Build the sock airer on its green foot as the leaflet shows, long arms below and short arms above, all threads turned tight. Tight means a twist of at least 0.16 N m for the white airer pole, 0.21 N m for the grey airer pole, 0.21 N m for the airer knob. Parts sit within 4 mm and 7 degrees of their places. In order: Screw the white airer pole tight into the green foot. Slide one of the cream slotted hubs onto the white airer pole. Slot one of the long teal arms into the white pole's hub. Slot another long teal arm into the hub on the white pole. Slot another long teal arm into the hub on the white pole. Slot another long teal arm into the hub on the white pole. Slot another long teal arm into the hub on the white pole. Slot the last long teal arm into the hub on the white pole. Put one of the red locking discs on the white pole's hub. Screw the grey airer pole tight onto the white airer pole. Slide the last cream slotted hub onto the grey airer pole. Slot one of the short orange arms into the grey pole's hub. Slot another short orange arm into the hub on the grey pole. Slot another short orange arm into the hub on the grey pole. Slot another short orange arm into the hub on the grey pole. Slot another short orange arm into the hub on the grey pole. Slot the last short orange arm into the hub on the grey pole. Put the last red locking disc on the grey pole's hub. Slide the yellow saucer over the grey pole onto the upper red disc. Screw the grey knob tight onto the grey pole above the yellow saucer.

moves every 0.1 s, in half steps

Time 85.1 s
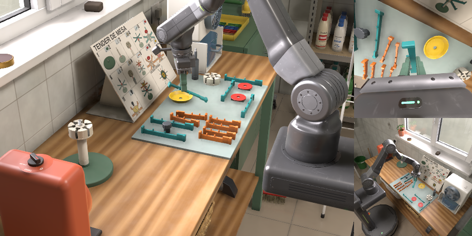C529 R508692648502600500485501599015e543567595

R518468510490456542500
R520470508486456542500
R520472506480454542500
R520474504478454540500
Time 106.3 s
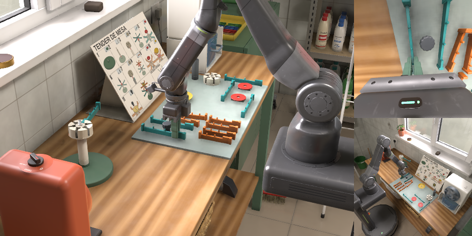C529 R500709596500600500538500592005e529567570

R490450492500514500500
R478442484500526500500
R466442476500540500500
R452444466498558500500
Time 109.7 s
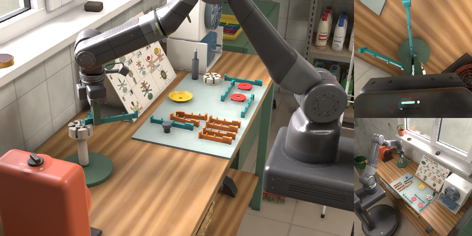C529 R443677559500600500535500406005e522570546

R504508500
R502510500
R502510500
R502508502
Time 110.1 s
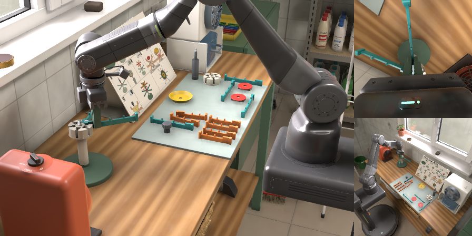C529 R443679559500600500535500406005e521571546

R504508502
R504508502
R502506500
hold
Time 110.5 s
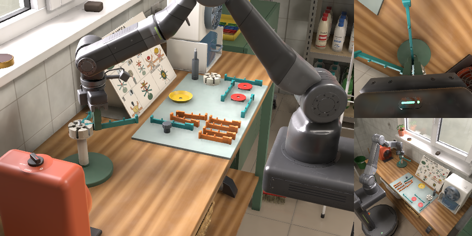C529 R443681559500600500535500406005e521572546

R502500500
hold
R502500500500500500513
hold
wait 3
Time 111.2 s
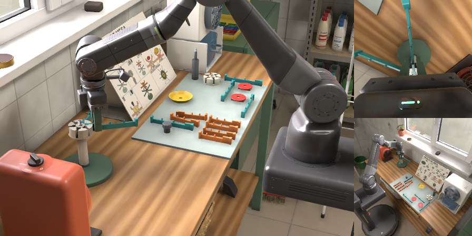C529 R443681559500600500535500406018e520572546

hold
hold
hold
R502486502
R504472502
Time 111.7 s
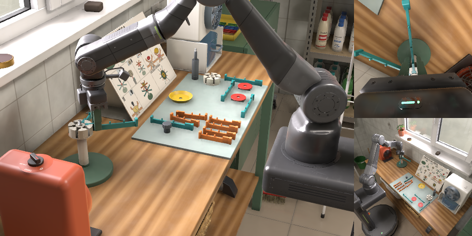C529 R443679559500600500535500406018e521572546

R508458502500496500500
R512452504500490500500
R526458510500478500500
R540472518500464500500
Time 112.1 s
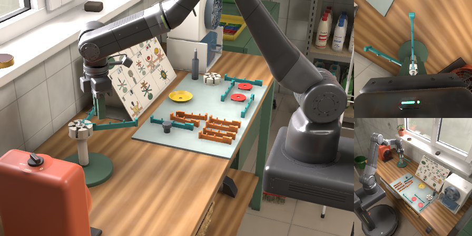C529 R447671560500600500547500412018e526567546

R558484526500448500500
R572492534500434500500
R580496542500422500500
R584498548500418500500
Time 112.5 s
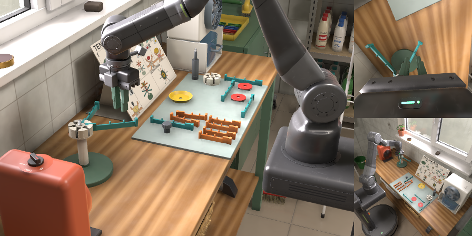C529 R462669568500600500585500447018e536559550

R584500552502418500500
R580500554502418500500
R578502558500418498500
R576510562500420498500
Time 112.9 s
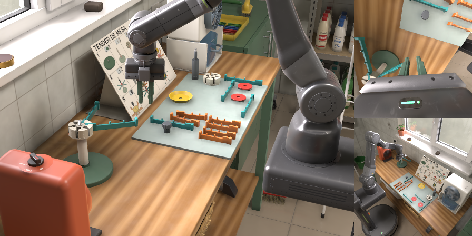C529 R480670580500600500600500506018e546553555

R572528564502422500500
R570544566502424500500
R566558570500426498500
R564566572500426498500
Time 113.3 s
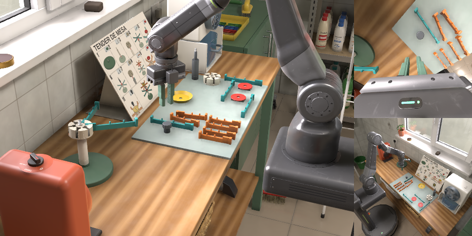C529 R494681595500600499581500559018e548553562

R560570572502430500500
R554570572502436500500
R544568562502446500500
R534562550502456500500
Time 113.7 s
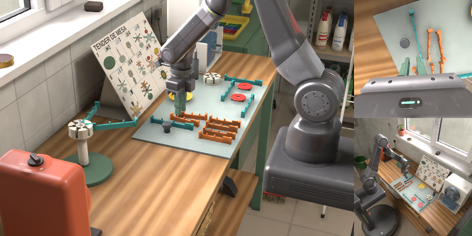C529 R505696610500600500547500588018e542559574

R524546534502470500500
R514530520502482500500
R506514508
hold
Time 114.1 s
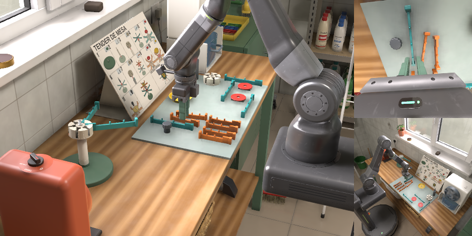C529 R507702614500600500536500593018e538563579

R502498498500500500500
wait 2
R500510500
R502520498500502500500
R502530498
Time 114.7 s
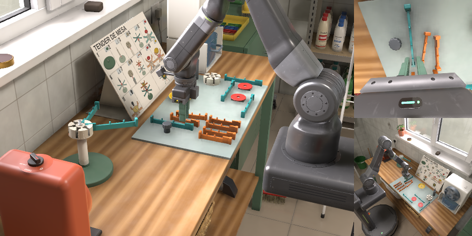C529 R507704614500600500537500593018e536564580

R502534498
R500530498
R502520500
R502512500
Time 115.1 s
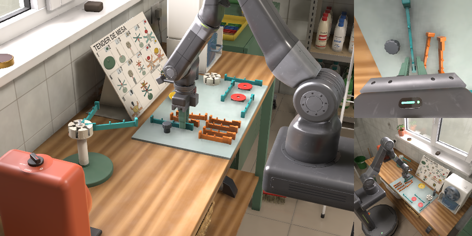C529 R507711614500600500537500593018e532569582

R502506498
hold
hold
R502498500500500500482
hold
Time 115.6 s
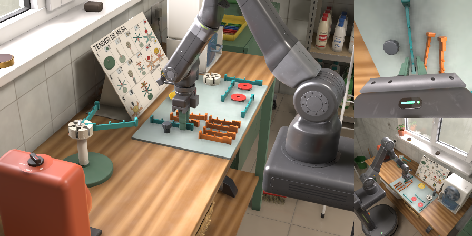C529 R507712614500600500537500593018e532569583

hold
hold
hold
hold
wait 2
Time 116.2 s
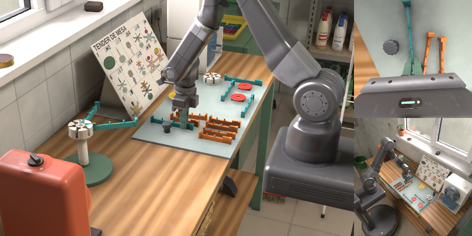C529 R507712614500600500537500593005e532569583

R500486498
R500468498
R500442498
R498422498
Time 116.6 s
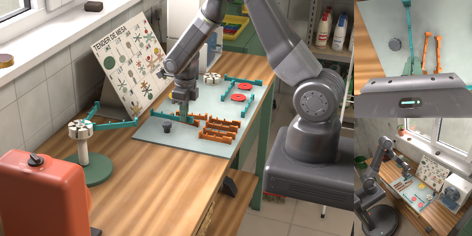C529 R507703614500600500537500593005e536565580

R482414496
R464416492500502500500
R440420486500504500500
R422424480500506500500
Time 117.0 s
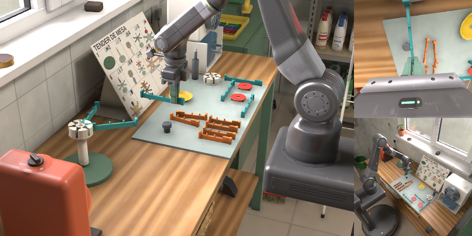C529 R497685612500600500539500592005e544557573

R402426472500508500500
R392426464500510500500
R390428456500510500500
R392432450498510500500
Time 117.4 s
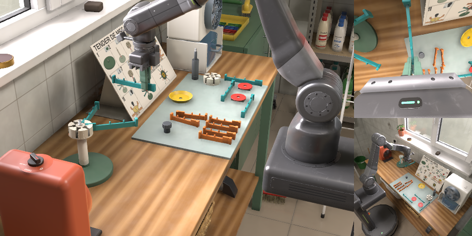C529 R473669603501600501546499589005e541558567

R394446446498510502500
R398462442500512502500
R402480436500512502500
R404494430500510502500
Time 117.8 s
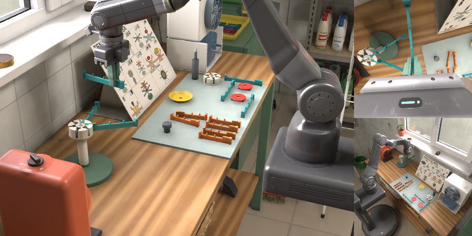C529 R451662590500600500553499585005e531563561

R408506424500510500500
R412512420500512500500
R420520418498512502500
R430524422498510502500
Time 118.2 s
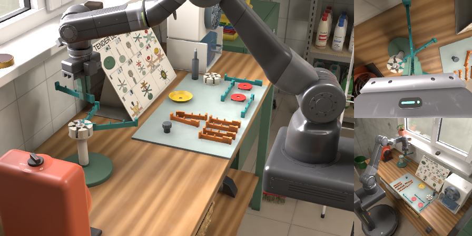C529 R432666572501600500560499580005e518574553

R444526434500506502500
R460526448500506502500
R476520466
R488512482
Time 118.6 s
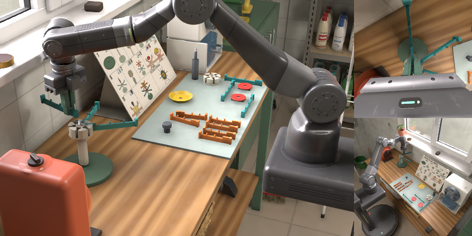C529 R423671562500600500563499578005e511583547

R496504494
hold
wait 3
R504498502
R504498504
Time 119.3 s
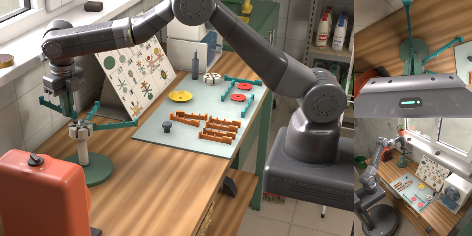C529 R423671562500600500563500578005e510584547

hold
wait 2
R502500500
R502504500
R504508498500498500500
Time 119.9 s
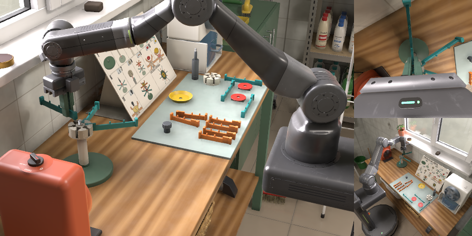C529 R423672562500600500563500578005e510584547

R504510500
R502510500
R502508502
R502508502
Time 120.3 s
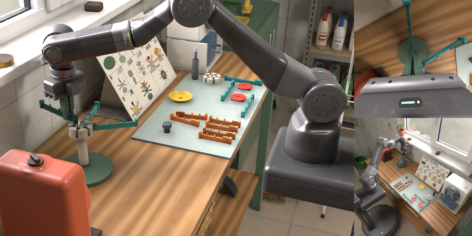C529 R423674562500600500562500578005e509585547

R504508502
R504508500
R502508500
R502510500
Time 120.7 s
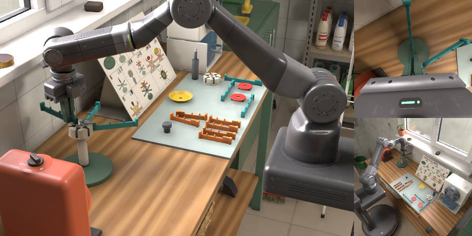C529 R423677562500600500562500578005e509586547

R502508502
R504508502
R504508502
R502510502
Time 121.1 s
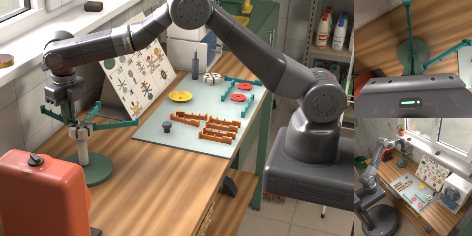C529 R423679562500600500562500578005e508586547

R502510502
R502506500
hold
hold
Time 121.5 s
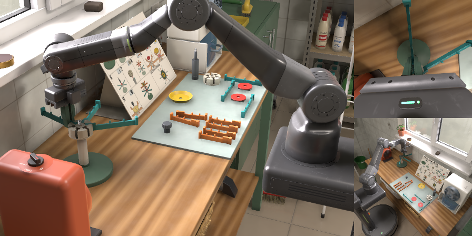C529 R423681562500600500562500578005e508587547

hold
hold
R504500502500500500513
hold
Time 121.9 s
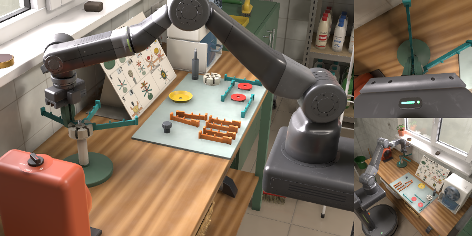C529 R423681562500600500562500578005e508587547

hold
hold
hold
hold
R502484500
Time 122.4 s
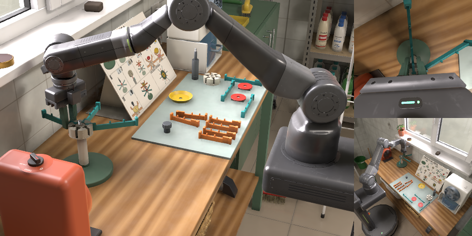C529 R423681562500600500562500578018e508587547

R502470500
R504456502
R508452506
R522460518500498500500
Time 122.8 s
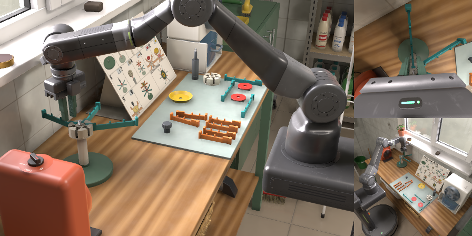C529 R424673562500600500562500578018e510584547

R538474532500494500500
R556486550500492500500
R572492562500490500495
R586496576500488500500
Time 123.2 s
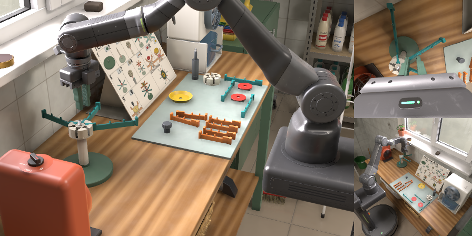C529 R435669572500600500558500582018e518575552

R594498582500488500500
R598502584500490500500
R598504584500490500500
R598510584500490500500
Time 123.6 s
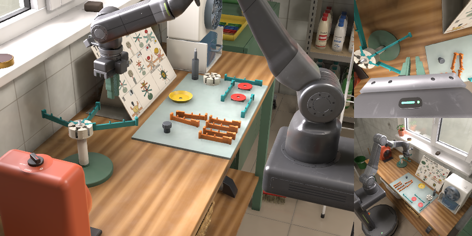C529 R455670590499600500550501586013e530564561

R596514586500492498500
R596518584502494498500
R596522584502494500500
R598522584500494500500
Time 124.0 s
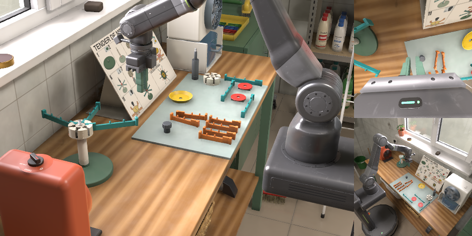C529 R476674609500600500546500589013e539560569

R598520584
R596520584502498498500
R596522582502498498500
R598522582
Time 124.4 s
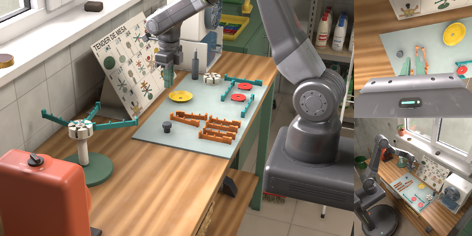C529 R497679628500600500543500590013e546558579

R598522584
R596522584
R596522582
R596522582
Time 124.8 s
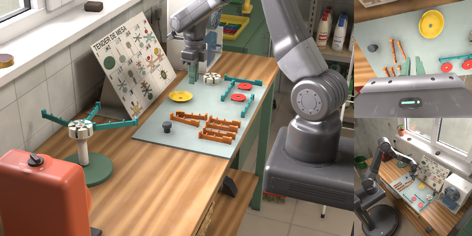C529 R518684646500600499543501590013e552559591

R596520584
R596520584
R596522582
R596522582502498500500
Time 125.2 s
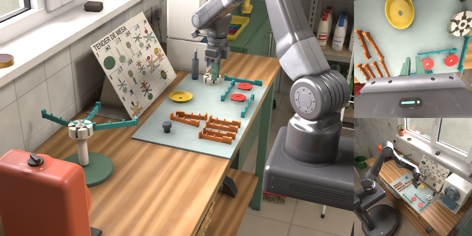C529 R539689665500600499543501590013e560563605

R596520582
R596520582502498498500
R596520582502496498500
R594522580502496500500
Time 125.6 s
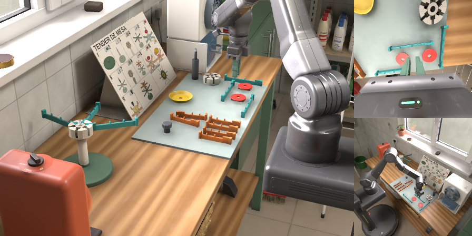C529 R560694683500600500541500591013e569570618

R590522576500496500500
R576524566500496500500
R560524552502496498500
R542520534502496498500
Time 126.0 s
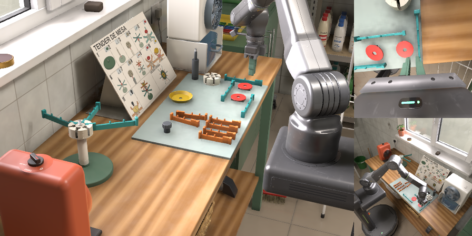C529 R577700698500600499538501592013e577579629

R524512518
R512506508
hold
R500498498
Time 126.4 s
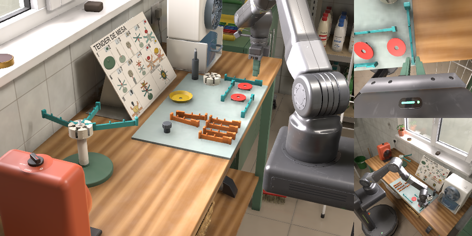C529 R580702701500600500537500593013e579581632

hold
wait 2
R500498496
R498498494
hold
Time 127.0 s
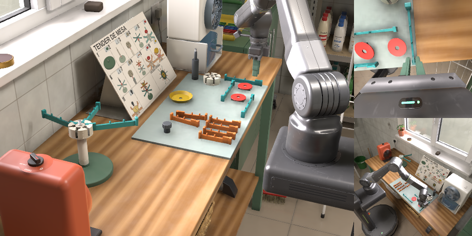C529 R580702701500600500538500593013e578581632

hold
hold
R498510498
R496522500
R496532500500502500500
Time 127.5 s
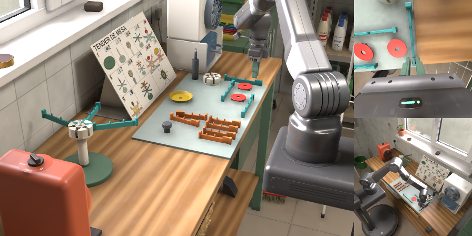C529 R579704701500600500538500593013e578583633

R498534500
R500528498
R500520498
R500512498
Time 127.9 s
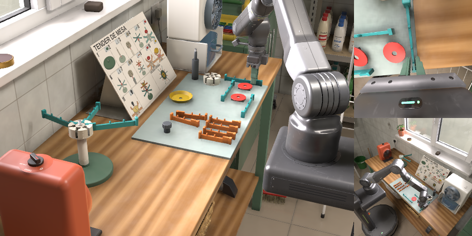C529 R579711701500600500538500592013e577586635

R500506498
hold
hold
R502498498500500500487
hold
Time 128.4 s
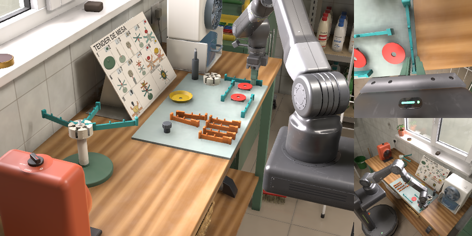C529 R579712701500600500538500592013e577587636

hold
hold
hold
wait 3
R500484498
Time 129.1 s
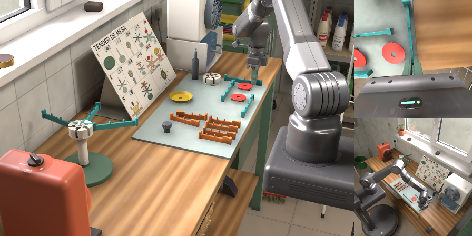C529 R579712701500600500538500592005e577587636

R500468498
R500442496
R500422496
R500416496
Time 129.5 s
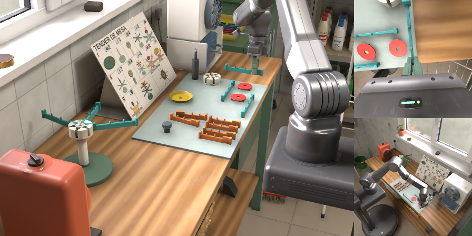C529 R579698701500600500538500592005e578580631

R496422494
R486438484500498500500
R472454470500496500500
R454464452500494500500
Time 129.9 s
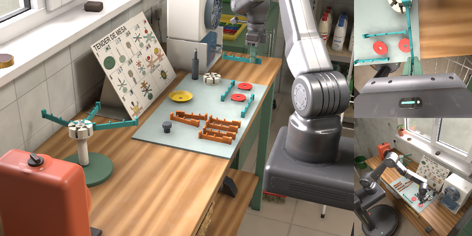C529 R574686696500600500537500593005e578572623

R436468438500492502500
R422472424500490502500
R414472416500488500500
R412472412500486500500
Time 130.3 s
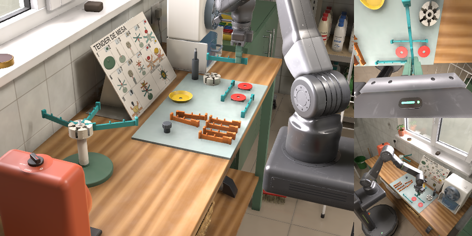C529 R557680680500600501529499596005e571564611

R412472410498486500500
R412472410498486500500
R410472412500484502500
R410470412500482502500
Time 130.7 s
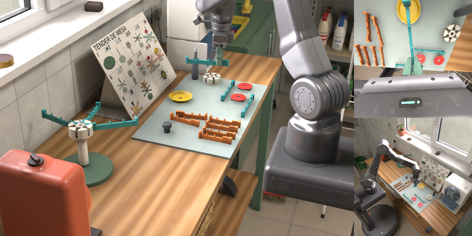C529 R537674661500600501517499598005e565557596

R410470412498482500500
R410472410498482500500
R410472410500482502500
R410470412500482502500
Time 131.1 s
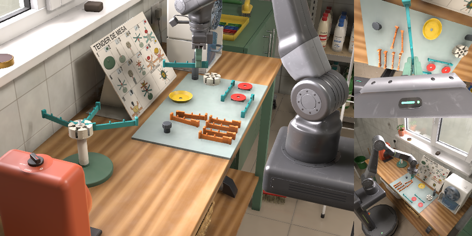C529 R517668642500600501504499600005e560553583

R410472412498482500500
R410472412498482500500
R410472412500482502500
R410472412500482502500
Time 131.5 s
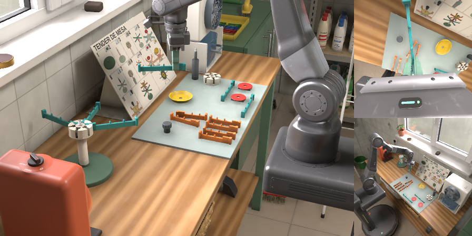C529 R497662623500600501490499599005e556551573

R410474412498484502500
R410480414498484500500
R410488414500484500500
R410494412500486502500
